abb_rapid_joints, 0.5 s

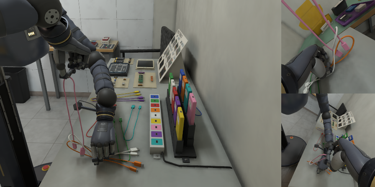R joints 75 86 -69 136 116 -65 -31, 316 -222 1037, -9 2 -100, 21 98 0, 0, tips 17 38 107, 19 51 108, 6 46 62, -10 43 56, -22 42 51. L joints 41 -2 -81 73 60 -37 -26, 381 -240 744, 1 -23 -97, -4 97 -23, 4, tips 18 -34 106, 18 -61 108, 6 -43 74, -10 -40 66, -22 -39 60. Torso joints 705. Base. Camera 536 -781 1265, -3 90 -44, 100 4 1
T_ROB_R: MoveAbsJ [75.4,86.4,-69.3,135.9,116.4,-64.6,-30.7], vmax, fine, tool0;
T_ROB_R: g_MoveTo 0.0;
T_ROB_R: Set_thumb [17.2,38.4,106.9];
T_ROB_R: Set_index [19.2,51.0,108.1];
T_ROB_R: Set_middle [6.3,45.6,62.5];
T_ROB_R: Set_ring [-10.1,43.1,55.8];
T_ROB_R: Set_little [-21.8,41.8,50.9];
T_ROB_L: MoveAbsJ [40.7,-1.7,-80.7,72.5,59.7,-36.5,-25.6], vmax, fine, tool0;
T_ROB_L: g_MoveTo 3.6;
T_ROB_L: Set_thumb [17.7,-33.6,105.8];
T_ROB_L: Set_index [18.4,-61.2,107.7];
T_ROB_L: Set_middle [6.3,-43.4,74.1];
T_ROB_L: Set_ring [-9.8,-40.2,66.4];
T_ROB_L: Set_little [-21.5,-39.1,60.0];
Set_torso [704.9];
Set_base [0.0,0.0,0.0];

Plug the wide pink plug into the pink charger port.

T_ROB_R: MoveAbsJ [76.9,86.6,-67.4,135.6,118.8,-66.9,-30.2], vmax, fine, tool0;
T_ROB_R: Set_thumb [18.3,44.7,103.1];
T_ROB_R: Set_index [20.3,45.0,104.2];
T_ROB_R: Set_ring [-10.2,43.4,55.6];
T_ROB_R: Set_little [-21.5,41.7,50.9];
T_ROB_L: MoveAbsJ [40.5,-2.0,-80.8,71.6,60.3,-36.0,-26.5], vmax, fine, tool0;
T_ROB_L: g_MoveTo 5.4;
T_ROB_L: Set_thumb [16.7,-31.4,107.1];
T_ROB_L: Set_index [18.4,-61.3,107.8];
T_ROB_L: Set_middle [6.2,-43.4,73.6];
T_ROB_L: Set_ring [-9.8,-40.2,66.5];
T_ROB_L: Set_little [-21.3,-39.1,60.1];
